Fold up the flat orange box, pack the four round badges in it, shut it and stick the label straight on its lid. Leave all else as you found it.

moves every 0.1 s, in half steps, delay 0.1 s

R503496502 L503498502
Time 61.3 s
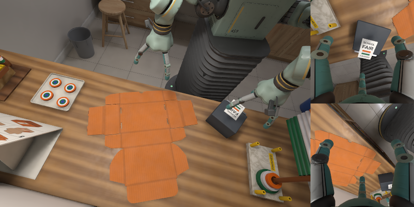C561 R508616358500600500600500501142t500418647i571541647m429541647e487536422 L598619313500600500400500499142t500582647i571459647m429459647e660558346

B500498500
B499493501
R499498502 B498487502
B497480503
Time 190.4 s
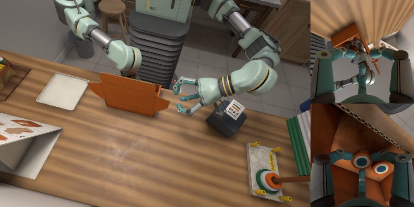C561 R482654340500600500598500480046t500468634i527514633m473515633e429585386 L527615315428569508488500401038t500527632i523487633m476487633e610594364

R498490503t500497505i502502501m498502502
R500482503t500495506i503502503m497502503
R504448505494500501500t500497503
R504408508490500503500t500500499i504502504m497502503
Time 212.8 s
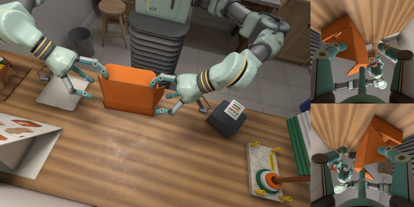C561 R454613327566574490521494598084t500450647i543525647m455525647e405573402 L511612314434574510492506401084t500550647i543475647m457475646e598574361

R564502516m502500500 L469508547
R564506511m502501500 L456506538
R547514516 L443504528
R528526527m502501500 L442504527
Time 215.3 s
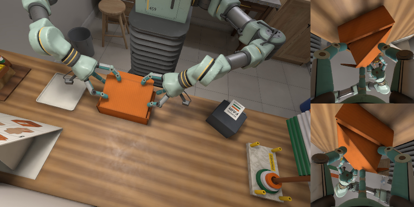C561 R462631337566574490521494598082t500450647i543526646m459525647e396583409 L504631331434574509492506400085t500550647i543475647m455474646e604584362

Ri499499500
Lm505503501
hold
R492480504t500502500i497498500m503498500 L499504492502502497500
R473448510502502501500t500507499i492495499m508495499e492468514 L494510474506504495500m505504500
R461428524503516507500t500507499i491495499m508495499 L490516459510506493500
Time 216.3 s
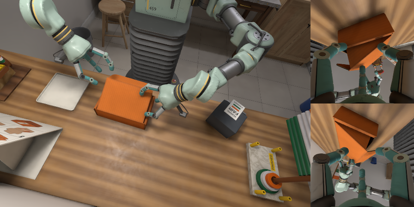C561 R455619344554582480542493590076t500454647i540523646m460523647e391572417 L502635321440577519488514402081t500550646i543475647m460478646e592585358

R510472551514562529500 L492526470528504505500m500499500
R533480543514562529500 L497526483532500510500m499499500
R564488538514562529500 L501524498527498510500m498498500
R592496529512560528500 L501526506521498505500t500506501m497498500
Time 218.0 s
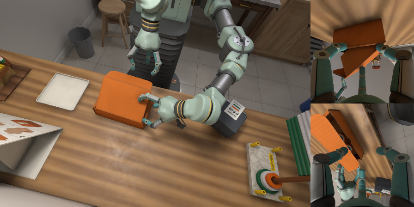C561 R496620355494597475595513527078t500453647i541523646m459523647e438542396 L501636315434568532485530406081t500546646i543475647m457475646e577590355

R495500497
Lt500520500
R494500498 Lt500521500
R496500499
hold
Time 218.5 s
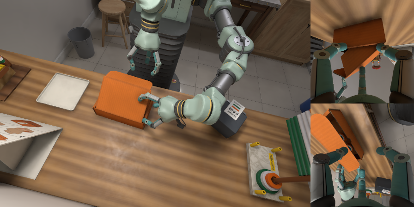C561 R496620355494597475595513527078t500453647i541523646m459523647e437542396 L502636315434568532485530406082t500547646i543475647m457475646e577590355

hold
R495508487500502500500 L491532499509504494500t500521500
R491518471500506500500 L485532487510508493500
R488524462500508500500 L479532481509510494500
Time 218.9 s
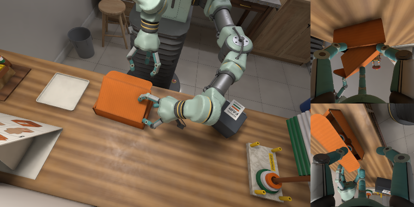C561 R495621353494597475596513526078t500453647i541523646m459523647e437544395 L501636314435568534483531406081t500545646i543475647m455475646e572591355

R486526461500510500500 L479530488509508494500t500524500e343532511
R489520470 L482530502t500526500e372534517
L489528512506504495500t500524500m503500501e425526513
Lt500505501i492504499m510503500e468520507
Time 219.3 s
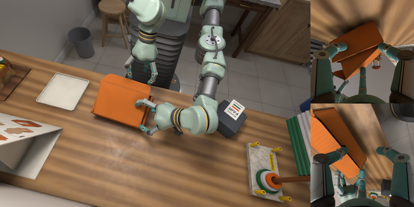C561 R494625347492597475597513522078t500453647i541523646m459523647e438547393 L499637309436568536481532407087t500554646i543475647m454477646e554593357

R500498503 Lt500487500i483510497m519507497
Lt500476499i476513494m526512494
Lt500477498i484509496m519510495
Lt500485499i490505493m508504496
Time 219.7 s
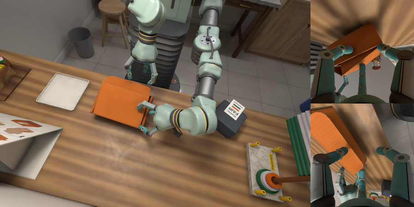C561 R494625347492597475597513522078t500453647i541523646m459523647e439547393 L499637309436568535481530407055t500543645i529485644m474485643e550593357

Lt500497501i494502491m500500496
R499496504 Lt500512504i510493504m487492505
R499496504 Lt500522504i519489507m479487506
Lt500527504i517490507m481489506
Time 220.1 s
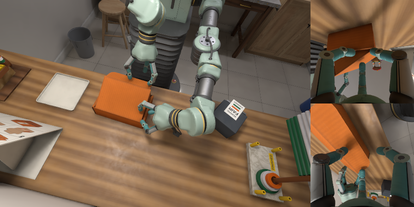C561 R494625347492597475597513522078t500453647i541523646m459523647e439547393 L499638310437568537480533407054t500531642i531482644m468481645e550594357

R499498502500502500500 Lt500530504i512493503
R498500499 L498516516t500530504
Lt500528503
Lt500525501
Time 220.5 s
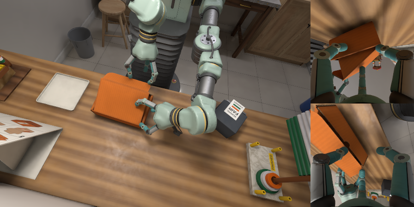C561 R494625348492596475597513521078t500453647i541523646m459523646e439547393 L499637310436568537480532407082t500547646i542475646m456476647e550593357

hold
Lt500511500m502497500
Lt500506500m503496500
Lt500502501
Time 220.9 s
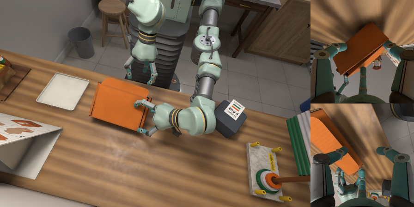C561 R494625347492597475597513521078t500453647i541523646m459523646e439547393 L498637310436568536480531407093t500563646i543475647m454477647e550593357

Lt500499501m504496500
Lt500496501m504496500
Lt500495501
Lt500493501
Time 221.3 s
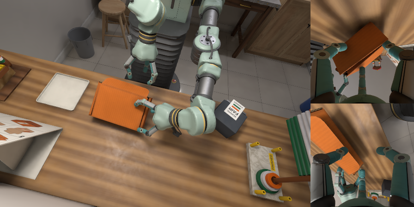C561 R494625347492597475597513521078t500453647i541523646m459523646e439547393 L498637309436568536480531407092t500561647i543475647m456474647e550593357

L501518523t500492501
Lt500491501
Lt500492501m502501500
Lt500493500m501502499
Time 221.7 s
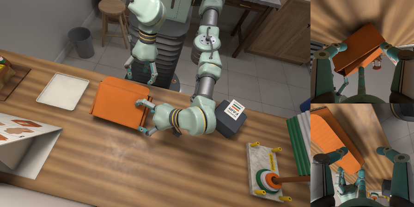C561 R494625347492597475597513521078t500453647i541523646m459523646e439547393 L498637309436568536480530407087t500554647i543475647m458472647e550593357

Lt500494500
Lt500495500m499502500
hold
Lt500500501
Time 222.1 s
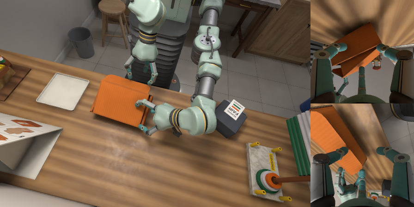C561 R494625347492597475597513521078t500453647i541523646m459523646e439547393 L498637309436568536480531407081t500546646i543475647m458474646e550593357

Lt500503502m499500500
Lt500506502
Lt500508502
Lt500511502
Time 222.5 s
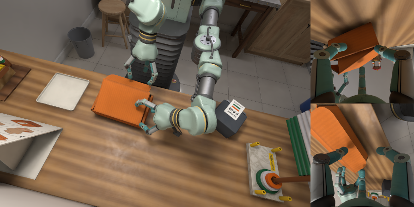C561 R494625347492597475597513521078t500453647i541523646m459523646e439547393 L499637309436568536480531407078t500541646i543475647m457475646e550593357

Lt500512502
Lt500513502
Lt500511502
Lt500508501
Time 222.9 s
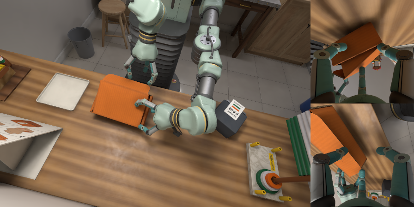C561 R494625347492597475597513521078t500453647i541523646m459523646e439547393 L499637309436568536480531407084t500550647i543475647m456475646e550593357

hold
hold
R501492516 L501522526509502494500e536506494
R504486530 L502516531
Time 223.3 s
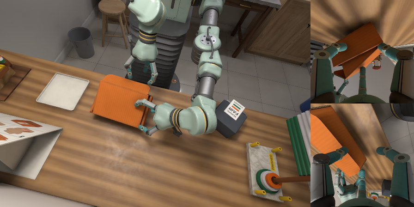C561 R494625347492597475597513521078t500453647i541523646m459523646e439547393 L498637309436568536480531407085t500551647i543475647m456476646e550593357

R507480539 L506512536t500505501m502498501
R509478543500498500500 L508510537508502496500
R509478543 L506512533t500501501
R508480540 L504512532t500500501m500501500
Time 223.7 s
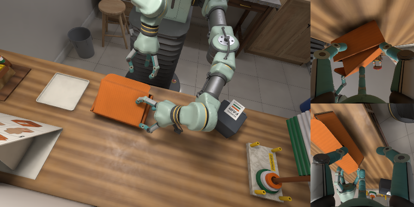C561 R495622354492596475597513521078t500453647i541523646m459523646e438544395 L499636312436568536480531407087t500554647i543475647m457474647e564590355

R503486527 L504514532t500500501
R501494513 L505514535t500501500
L505512535
L506514536
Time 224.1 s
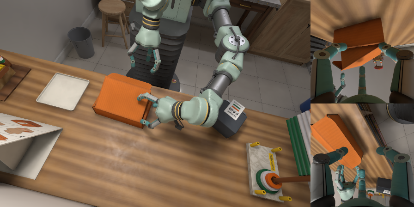C561 R496620358492596475597513522078t500453647i541523646m459523646e438541396 L500636316436568536480531407087t500554647i543475647m457475647e573590355

L506514536t500496500
L506514533t500495500
L503514527t500494500
hold
